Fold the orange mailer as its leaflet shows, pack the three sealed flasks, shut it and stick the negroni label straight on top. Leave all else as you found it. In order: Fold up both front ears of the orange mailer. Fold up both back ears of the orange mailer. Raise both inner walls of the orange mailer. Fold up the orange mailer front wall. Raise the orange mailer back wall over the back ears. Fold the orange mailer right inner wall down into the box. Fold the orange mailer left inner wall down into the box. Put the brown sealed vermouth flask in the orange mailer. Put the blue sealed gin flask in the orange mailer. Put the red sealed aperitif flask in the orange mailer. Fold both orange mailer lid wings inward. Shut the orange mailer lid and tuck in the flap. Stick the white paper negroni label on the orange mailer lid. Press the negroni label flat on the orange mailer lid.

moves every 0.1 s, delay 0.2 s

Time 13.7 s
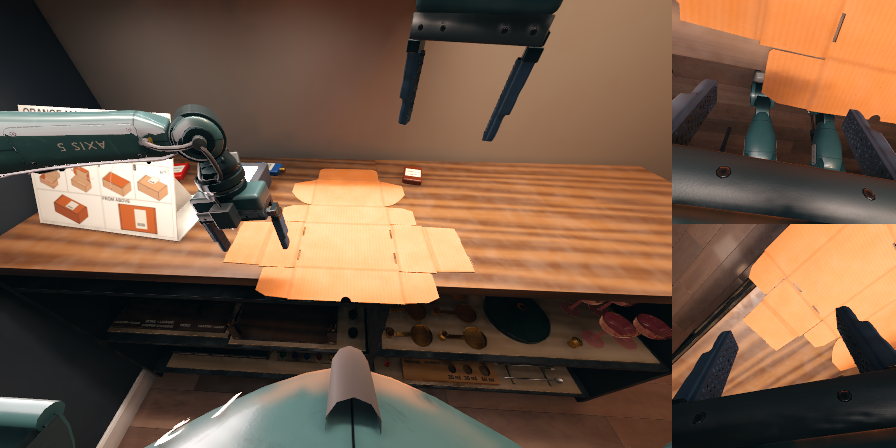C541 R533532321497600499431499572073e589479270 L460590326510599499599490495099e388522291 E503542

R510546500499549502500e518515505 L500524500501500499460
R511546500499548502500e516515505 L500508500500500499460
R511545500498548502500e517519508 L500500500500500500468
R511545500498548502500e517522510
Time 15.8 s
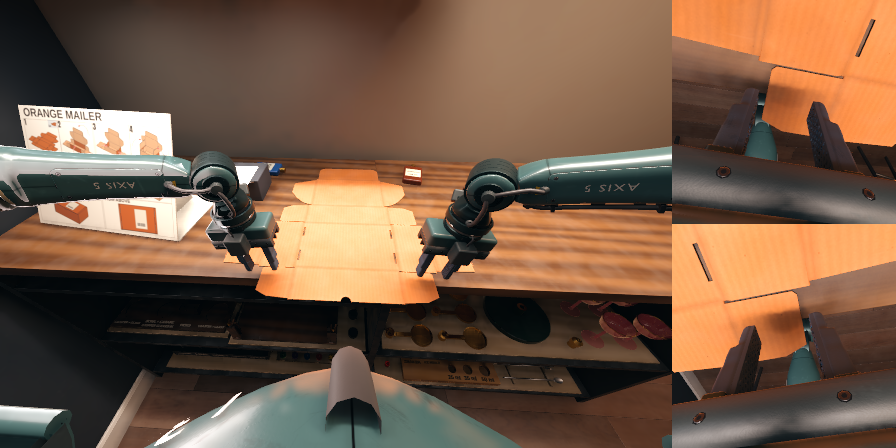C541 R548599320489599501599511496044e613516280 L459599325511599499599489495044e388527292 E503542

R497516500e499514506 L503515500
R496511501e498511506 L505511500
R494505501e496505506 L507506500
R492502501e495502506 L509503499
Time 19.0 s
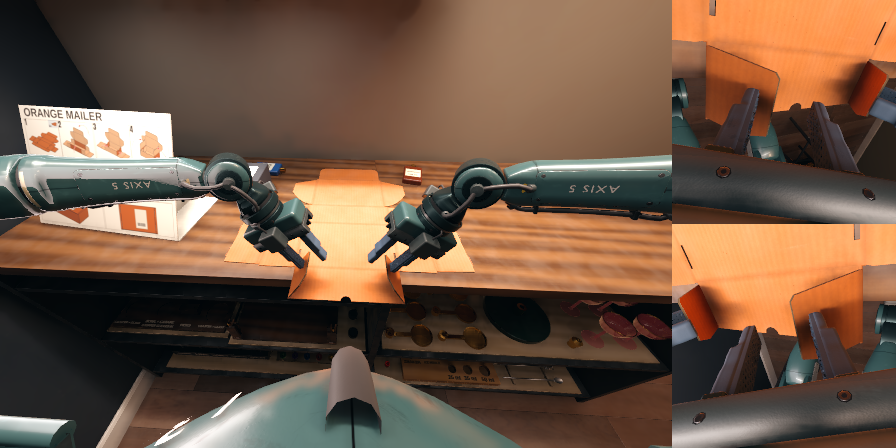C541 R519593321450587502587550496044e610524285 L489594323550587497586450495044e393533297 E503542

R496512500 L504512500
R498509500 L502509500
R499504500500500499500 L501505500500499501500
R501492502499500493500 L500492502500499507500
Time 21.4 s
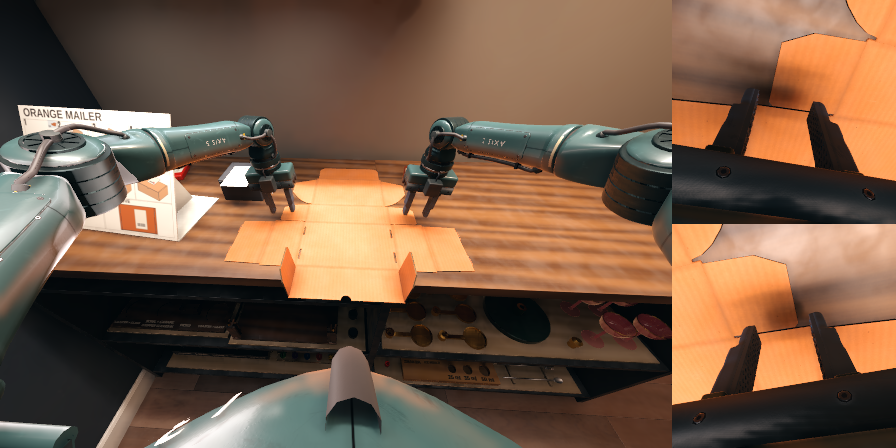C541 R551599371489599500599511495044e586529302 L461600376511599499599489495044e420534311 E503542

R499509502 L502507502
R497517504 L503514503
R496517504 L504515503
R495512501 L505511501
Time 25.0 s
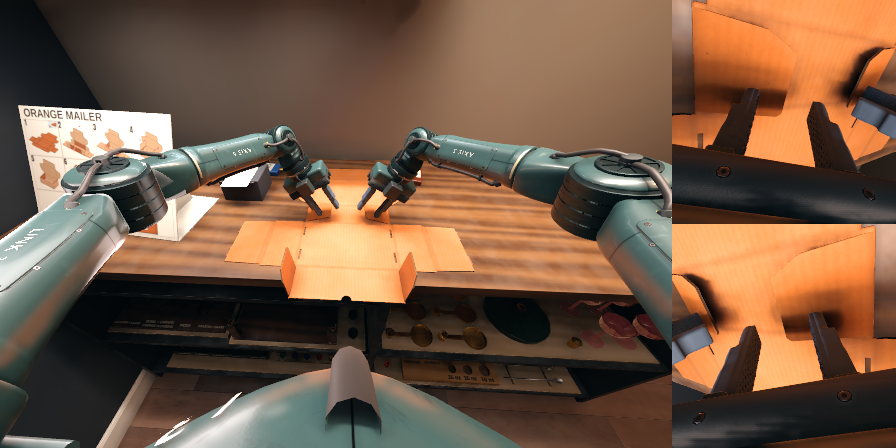C541 R519597373457590502590543495044e577533306 L493597374543590498590457495044e429538313 E503542

R512478474499500483500 L485478475501501517500e491467495
R520484463499500487500e522467486 L476485465500501514500e474472491
R532495463499500491500 L464495467500500509500
R541506470499500495500 L456505475500500505500
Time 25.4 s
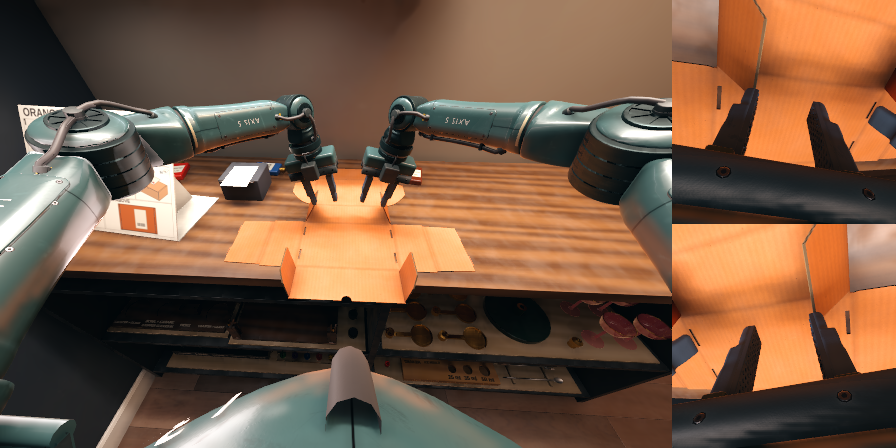C541 R523586364483598501598517495044e580519302 L488586366517598499598483494044e425524311 E503542

R547513480499500498500 L451513486
R549516487 L450516493
R549517489 L449517496
R549518489 L449517496500500501500
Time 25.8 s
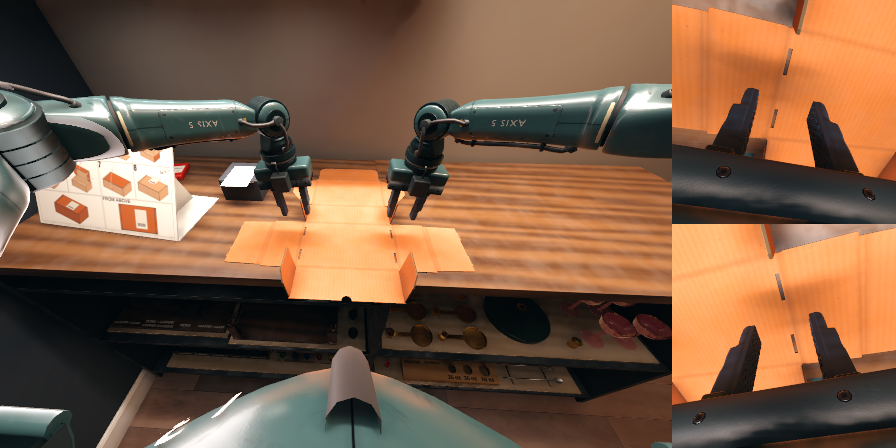C541 R544589352490599501599510495044e597517294 L466590356511599500599489494044e407524304 E503542

R550517490 L450517496
R548516490 L452516496e473507481
R540514491 L459514497e479503483
R529510494 L470510498e486503488
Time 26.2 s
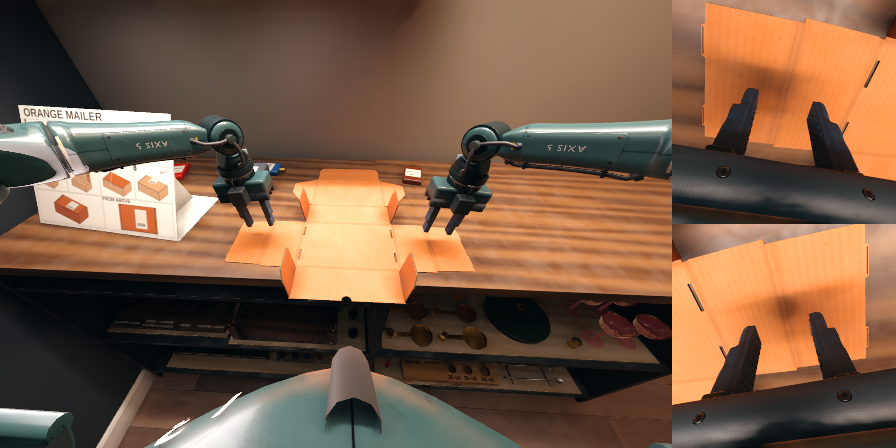C541 R564596348489599501599511495044e610522285 L447596355510599499599490494044e393528296 E503542

R516506497 L484505499
hold
L500500500
L500500500
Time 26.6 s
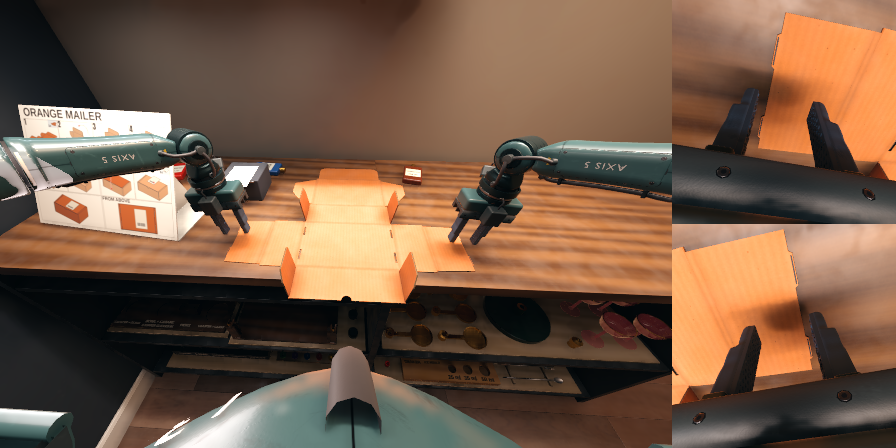C541 R574599346489599501599511495044e614524281 L436599354511599499599489494044e389529293 E503542

R500501500 L500501500
R500508500 L502508498
R500515500e497502504 L503515497500499500500
R498515501 L504516498
R496510501 L505512499
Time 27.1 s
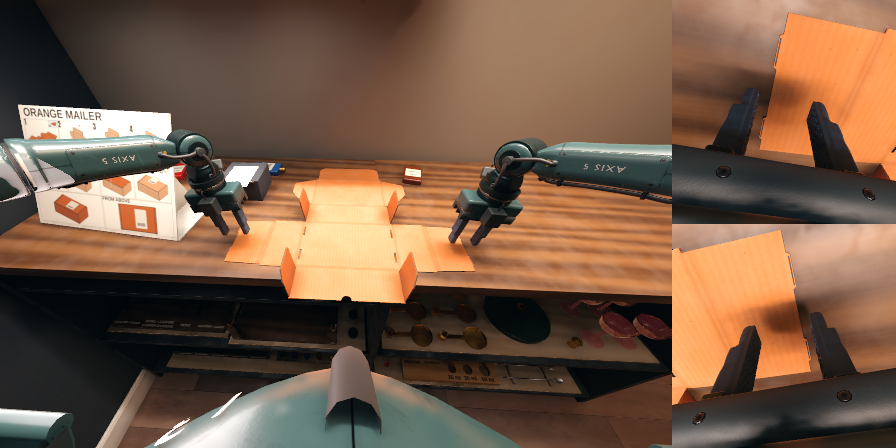C541 R574603346490599500599510495044e613524282 L436603353510599499599490495044e389530293 E503542

R493505500 L507506499
R492502500 L508502499
R491502500 L509502500
R492502501 L507502500
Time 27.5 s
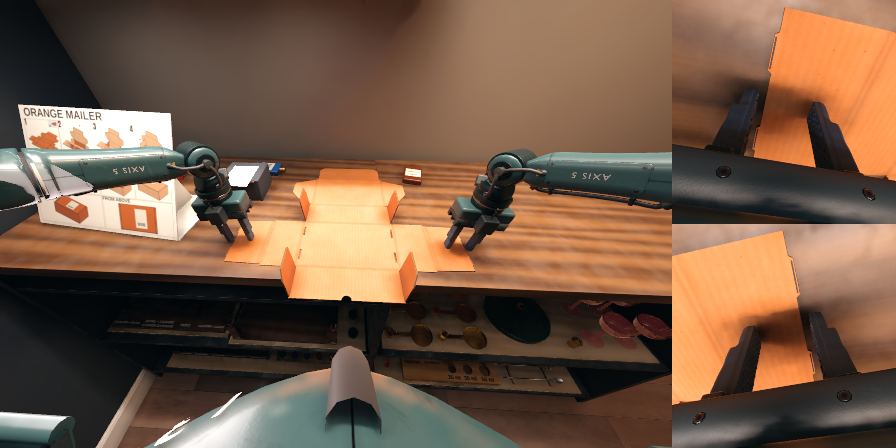C541 R572605346490600501599510495044e612525284 L438605353510600500599490495045e391531295 E503542

R494501501 L506501500
R495500501 L506500500
R495496500500499503500 L506496500500501497500
R494492500500499504500 L506492500500501496500
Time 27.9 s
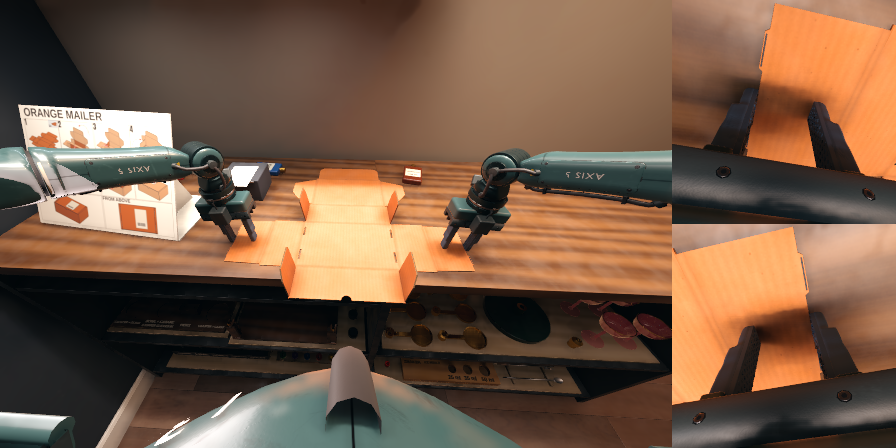C541 R571605346491600500599509494045e612525284 L439605353508600499600491495046e391531295 E503542

R493488500501499504500 L506488500500500495500
R492486500501500504500 L507486500500500495500
R490484501500500506500 L509483500500500495500
R489483501500499507500 L511482499500501494500
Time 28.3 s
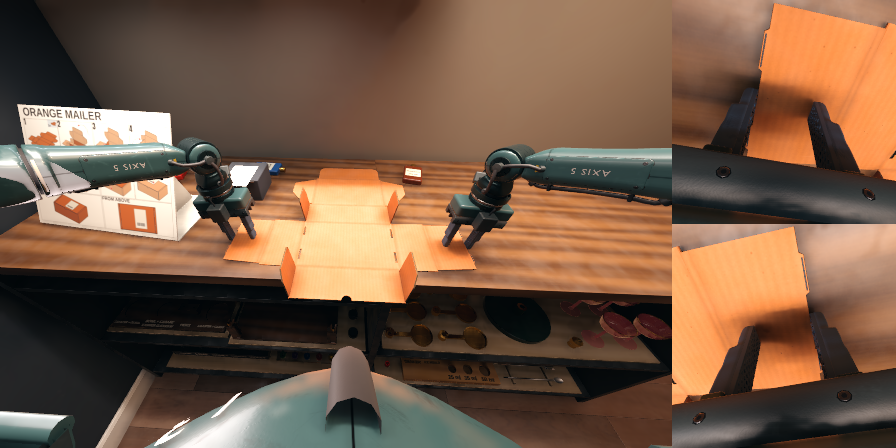C541 R571602346489599501599511495045e613524283 L439602353512599499599488495046e390530294 E503542

R485481501500499508500 L515481499500501492500
R482481501501500509500 L518481499499500491500
R479482501501500510500 L521482499499500490500
R477485501500499511500 L523484498499501489500
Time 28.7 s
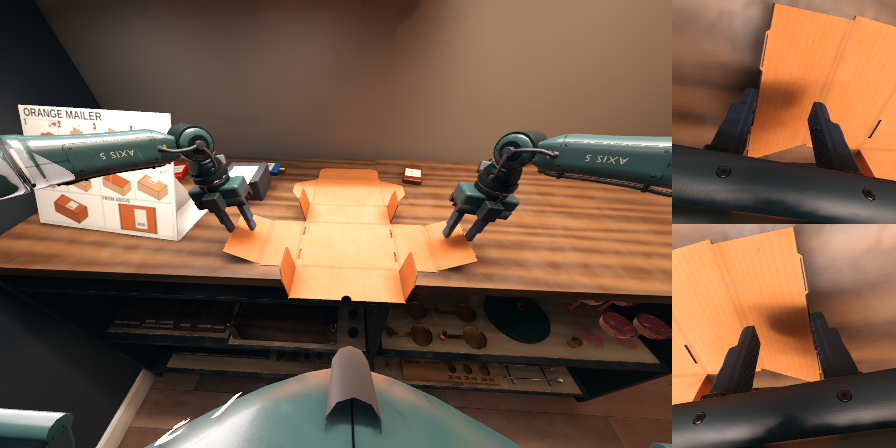C541 R568594347482598501598518495046e614522281 L442594353518598499598482495046e389528293 E503542

R475488501500499512500 L524488498499501488500
R474492501500500512500 L525492498499500488500
R473497502501500512500 L526496498499500488500
R473500502500500512500 L526499498499500488500
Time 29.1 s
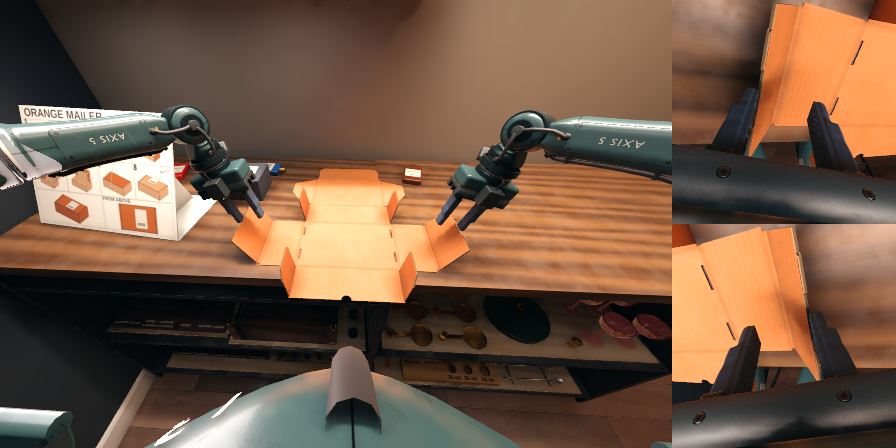C541 R560585347468595502595532495044e614522281 L451586353532595499595468495045e389528293 E503542

R476505502500500510500 L524504498498500490500e502506503
R479509501500500507500 L521508498498500493500e504502504
R484515501500500502500 L516513499499500498500e506504506
R490519501500500496500 L511518499499500505500e509502508
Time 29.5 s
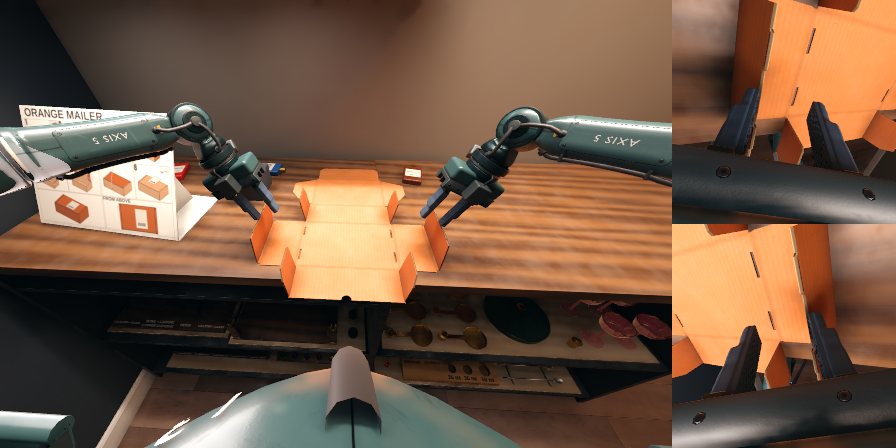C541 R550584348455589502589545495043e613525283 L461584352545589498589455495044e391529295 E503542

R496515501499500486500 L504516500500500515500e516492512
R503508500499500476500 L497509499502501524500e524481515
R509508500499500472500e470475518 L491509499502501527500e527479515
R513508500499500472488 L487509501501500527488
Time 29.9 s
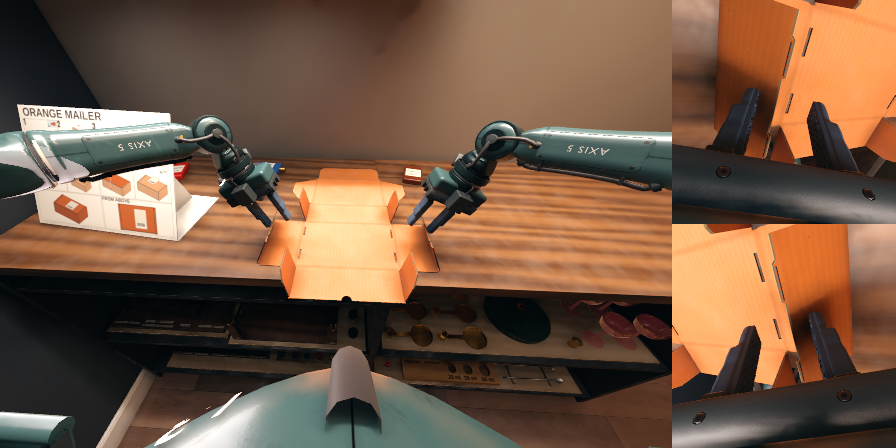C541 R546590347468595501595532495044e606521288 L464590351531595498595469495044e397526299 E503542

R515506500499500475500 L486508502501499525500
R515505500499500479478 L486505501501500521476
R512500500499500486500 L488501500501500514500
R509496499499500493477 L491497500501500507476
